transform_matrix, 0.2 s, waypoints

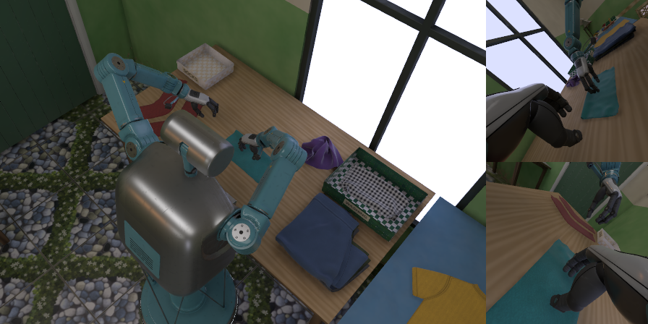R 504 113 31, 0 2 -100, 2 100 2, 51, tips 15 14 124, 21 80 126, 4 80 126. L 480 334 122, 20 -27 -94, -56 76 -34, 40, tips 15 -19 124, 21 -74 126, 4 -74 125. Base. Camera -347 -609 1538, 43 38 -82, 69 -72 3
right matrix: -1.000 0.024 0.002 0.504 0.024 0.999 0.024 0.113 -0.002 0.024 -1.000 0.031; gripper: 0.051; thumb: 0.015 0.014 0.124; index: 0.021 0.080 0.126; middle: 0.004 0.080 0.126
left matrix: -0.804 -0.560 0.201 0.480 -0.594 0.756 -0.273 0.334 0.001 -0.339 -0.941 0.122; gripper: 0.040; thumb: 0.015 -0.019 0.124; index: 0.021 -0.074 0.126; middle: 0.004 -0.074 0.125
base: 0.000 0.000 0.000

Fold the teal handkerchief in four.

right matrix: -1.000 0.025 0.003 0.505 0.025 0.999 0.023 0.112 -0.003 0.023 -1.000 0.022; thumb: 0.016 0.014 0.124; middle: 0.004 0.079 0.126
left matrix: -0.804 -0.560 0.201 0.480 -0.595 0.756 -0.273 0.335 0.001 -0.339 -0.941 0.122; index: 0.021 -0.074 0.125; middle: 0.004 -0.073 0.125
